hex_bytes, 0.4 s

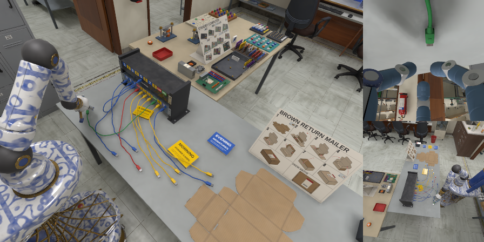R -500 869 806, -13 76 64, -93 -32 19, 22, tips 0 -19 147, 17 9 146, -16 9 147. Base. Camera 944, 6 77 64, 100 -8 0

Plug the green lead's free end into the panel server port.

8997E18D37E98227CED77800800800800800800800800800800800800
